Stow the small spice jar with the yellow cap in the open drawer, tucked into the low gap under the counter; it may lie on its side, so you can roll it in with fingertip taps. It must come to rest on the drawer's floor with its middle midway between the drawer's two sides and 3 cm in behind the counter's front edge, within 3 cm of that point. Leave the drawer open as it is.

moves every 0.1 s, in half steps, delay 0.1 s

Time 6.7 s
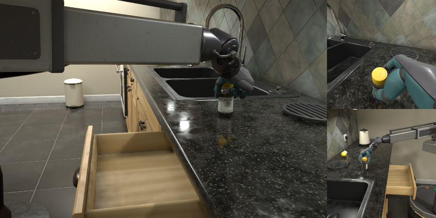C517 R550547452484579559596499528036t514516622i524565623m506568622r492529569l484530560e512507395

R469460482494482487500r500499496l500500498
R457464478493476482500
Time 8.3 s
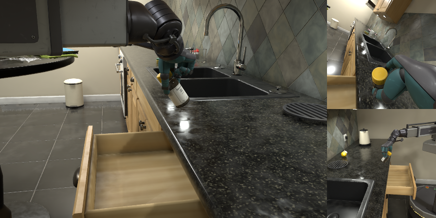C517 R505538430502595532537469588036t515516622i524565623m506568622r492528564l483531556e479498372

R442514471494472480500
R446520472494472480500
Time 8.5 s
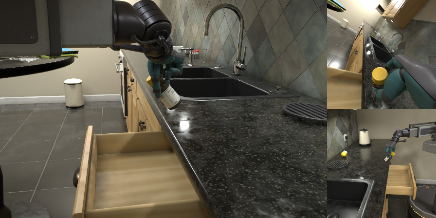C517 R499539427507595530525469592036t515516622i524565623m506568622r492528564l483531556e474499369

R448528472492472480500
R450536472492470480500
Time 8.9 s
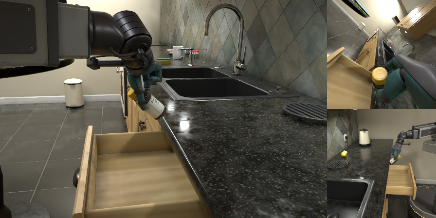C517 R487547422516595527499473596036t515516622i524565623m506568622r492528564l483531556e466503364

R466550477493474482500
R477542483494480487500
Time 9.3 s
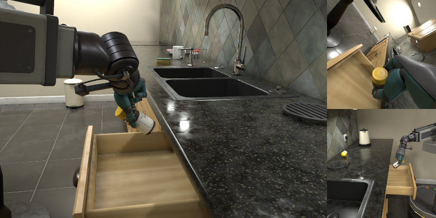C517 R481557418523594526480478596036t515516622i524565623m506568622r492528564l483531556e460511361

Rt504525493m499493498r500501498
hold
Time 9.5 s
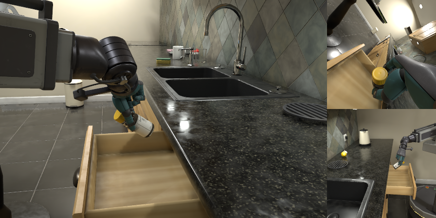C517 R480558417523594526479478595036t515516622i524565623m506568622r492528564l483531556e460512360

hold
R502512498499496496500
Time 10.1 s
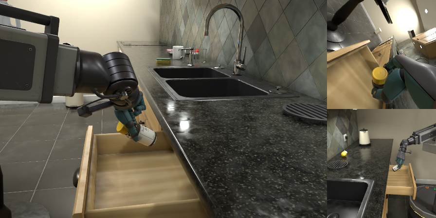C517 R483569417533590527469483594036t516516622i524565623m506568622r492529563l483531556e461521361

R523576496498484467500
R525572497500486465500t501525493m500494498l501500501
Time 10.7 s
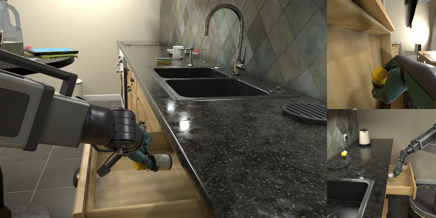C517 R495591418561571535452498588036t515516622i524565623m506568622r493529563l483531556e463542362

R559524509505496472500
R551518510506498481500
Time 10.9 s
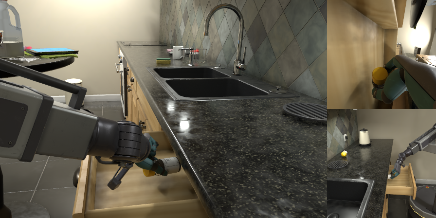C517 R500593419566566536451501587036t515516622i524565623m506568622r493529563l483531556e465545362

R539512507504500489500
R526510503
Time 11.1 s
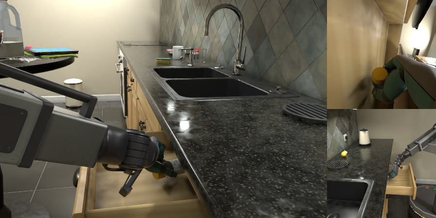C517 R506596421570560538451502587036t515516622i524565623m506568622r493529563l483531556e470550364

R516510499500500498500
R508508500
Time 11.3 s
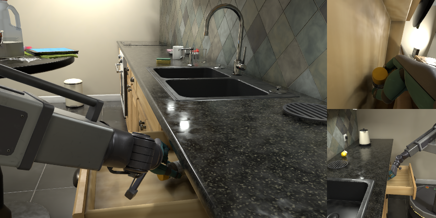C517 R508597421571560538451502587036t515516622i524565623m506568622r493529563l483531556e471551364

R504504499502500498500
hold
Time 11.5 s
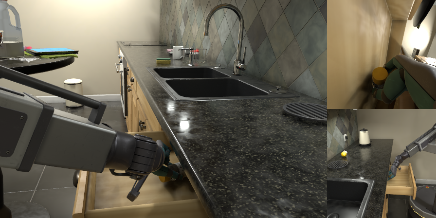C517 R509598421571559539451502587036t515516622i524565623m506568622r493529563l483531556e472552364

hold
hold
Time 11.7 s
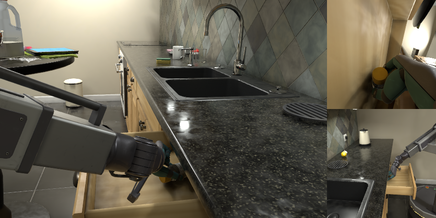C517 R509598421571559539451502587036t515516622i524565623m506568622r493529563l483531556e472553364

Rt501513498i499494499m500497499r499500500
Rt500499500i500501500m500499500r500500499l500500499
Rm500501500r500500499l500500499
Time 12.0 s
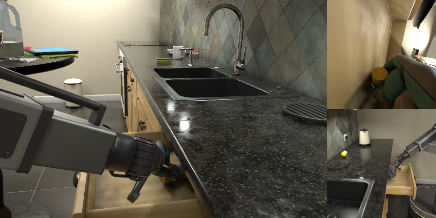C517 R509598421571559539451502587037t515515622i524565623m506568622r492529564l483531556e472553364

Rr500500499l501500500
Rt500500499i500501500m500501500l500500501
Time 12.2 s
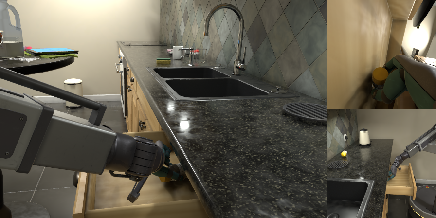C517 R509598421571559539451502587039t516514622i524567623m506569622r493529563l483531555e472552364

Rt500499500m500501500
Rt499496500i500506500m500505500r500500501
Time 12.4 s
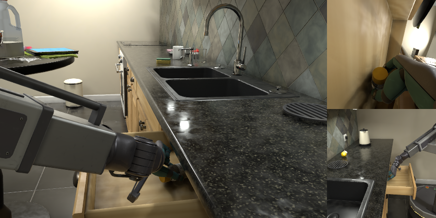C517 R509598421571559539451502587040t516514622i524568624m506570622r493529563l483531556e472552364

Rt499494500i500515499m500510500r500500503l500500506
Rt499493500i499516499m500512500r499501509l500501510
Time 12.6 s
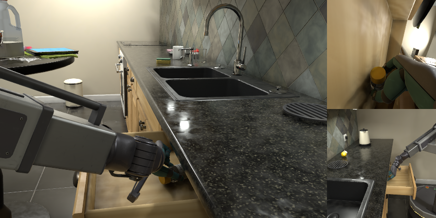C517 R509598421571559539451502587046t515511622i524571624m506573623r493529564l482531556e472552364

Rt500493499i499514499m500512500l500500506
Rt500496500m500509500l500501507
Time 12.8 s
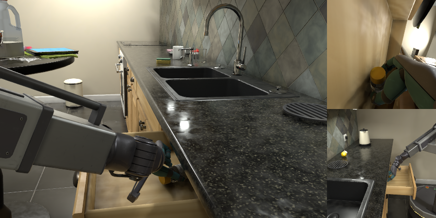C517 R509598421571559539451502587063t515505622i523585623m506583623r492530571l482531564e472552364

Rt500499500r500501503l500501506
R498498498t500501500r500501503l500501506
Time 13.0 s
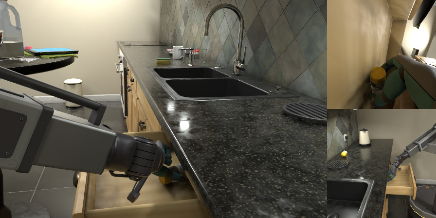C517 R509598421571559539451502587068t515504622i523587623m506587623r492530573l482531566e472552364

Rt500502500r500501503
R493492493t500503500r499501503
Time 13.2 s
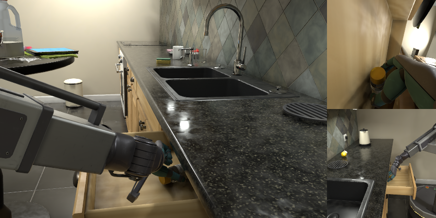C517 R508598421571559539451502587068t515505622i523588623m506588623r492531576l482532569e472552364

R484484487498498502500t500502500
R470472478497498506500
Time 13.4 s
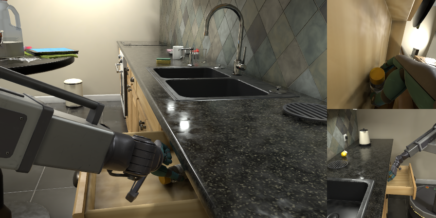C517 R507597420571559539451502587066t515506622i523588623m506588623r491531577l481532570e471552363

R457458468494496509500
R451438466493494513500
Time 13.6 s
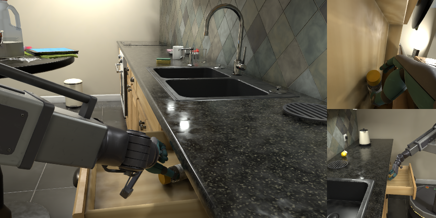C517 R503593418569561539450502586066t515507622i523588623m506588623r491532578l481532570e469549362

R452416473493494517500
R458406484494494519500
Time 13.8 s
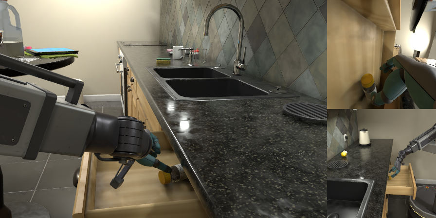C517 R496583414563567538447502585066t515507622i523588623m506588623r491532578l481532570e464536357

R468402496497496518500
R481416505497496514500
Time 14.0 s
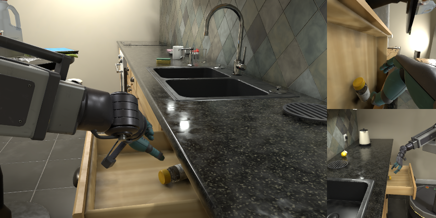C517 R493575413559571538446500584066t515507622i523588623m506588623r491532578l481532570e463531356

R491440506499498508500
R495464505501500504500
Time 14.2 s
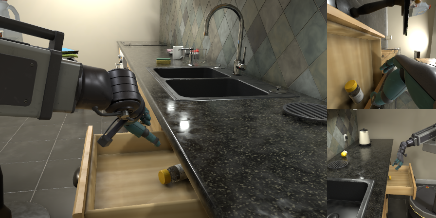C517 R491567414555574538445499583066t515507622i523588623m506588623r491532578l481532570e463522357

R498484502502500502500
hold
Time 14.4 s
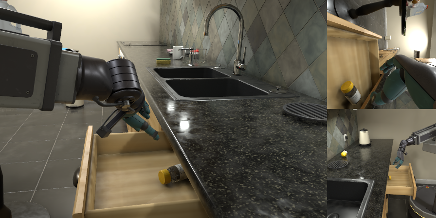C517 R490564415555575538445498584066t515507622i523588623m506588623r491532578l481532570e463519357

hold
hold
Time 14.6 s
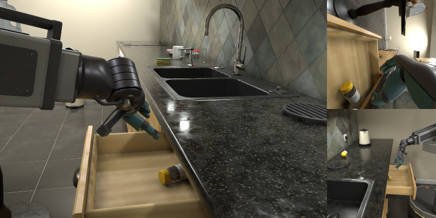C517 R490564415554575538445497583066t515507622i523588623m506588623r491532578l481532570e463519357

hold
hold
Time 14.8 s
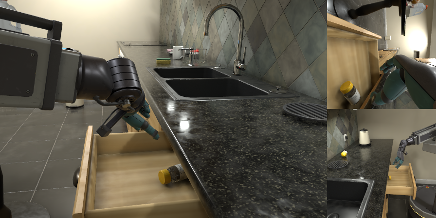C517 R490564415554575538445497583066t515507622i523588623m506588623r491532578l481532570e463519357

hold
hold
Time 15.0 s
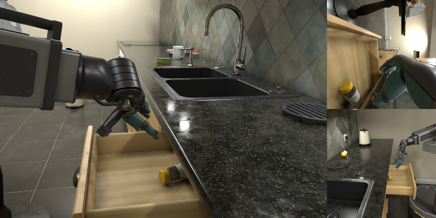C517 R490564415554575538445497583066t515507622i523588623m506588623r491532578l481532570e463519357

hold
hold
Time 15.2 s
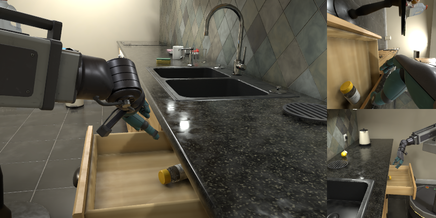C517 R490564415554575538445497583066t515507622i523588623m506588623r491532578l481532570e463519357

done
